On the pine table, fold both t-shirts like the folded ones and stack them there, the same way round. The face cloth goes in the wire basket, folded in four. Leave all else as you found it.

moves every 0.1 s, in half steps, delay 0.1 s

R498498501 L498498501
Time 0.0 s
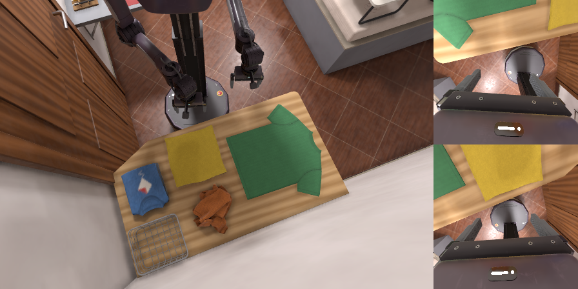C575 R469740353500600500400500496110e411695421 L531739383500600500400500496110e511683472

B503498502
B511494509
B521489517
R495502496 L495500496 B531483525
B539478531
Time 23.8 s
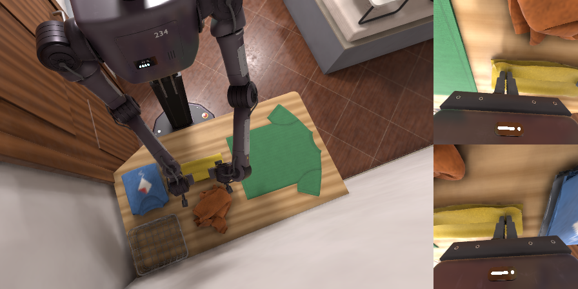C575 R457781281492597525405500470004e411699338 L500781294493597524405500470004e520684345

Re494500487
hold
Re497498481
hold
Re499494474
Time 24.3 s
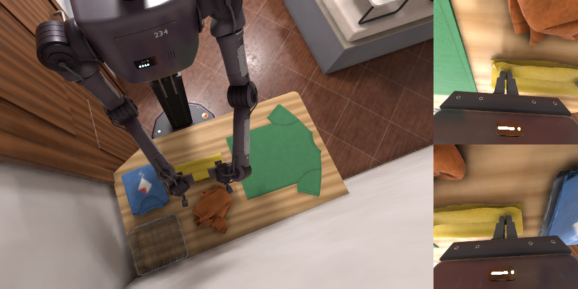C575 R457781281492597524405500470004e409699336 L500781294493597524405500470004e520685345

Re501492468
Re501492466
Re501492466
Re503490465
Re502486460
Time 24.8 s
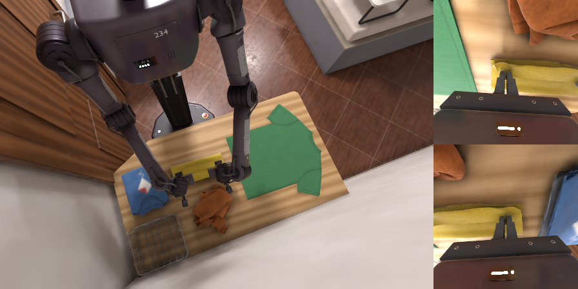C575 R457781281492597524405500470004e408698330 L500781294493597524405500470004e520685345

Re500484457
R498498501e499482455
Re501482454
Re501480454
Re501476454
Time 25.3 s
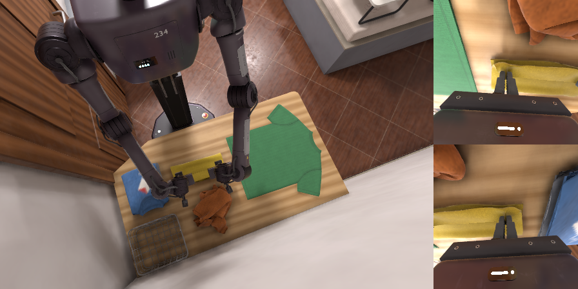C575 R457781281492597524405500470004e407694320 L500781294492597524405500470004e520685345

Re499474455
Re500474457
Re502476460
R499492506500502500500 L497492507498498501500
R496482512497506499500e486502497 L497482514497494499500
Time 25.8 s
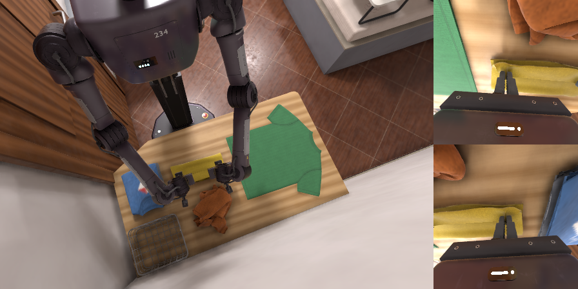C575 R457781281492597524405500470004e405689309 L500781294493597524405500470004e520685345

R494470521494512499500e472512512 L496470522496488498500
R492460524492516498500e460506505 L492460527493484497500e527512537
R494458523491516497500e450482471 L493458526491484497500e550492524
R492464527493514497500e448470455 L494464528492484496500e561478512
R490468528494516499500e457478471 L494468528493484497500e552480513
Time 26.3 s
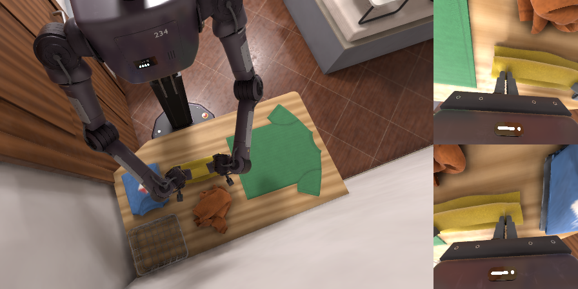C575 R456773286496598518402500480004e395689308 L499773299492598517408500460004e528687355

R490470528494518499500e460488486 L493470529494482499500e540488521
R488470529495522496500e455490494 L492470532493480500500e539490529
R486470533497526492500e447490499 L493470536492474506500e543490539
R484470534499530488500e440488504 L492470539491470508500e545486547
R484472537499530488500e437488510 L492472539492470510500e544486552
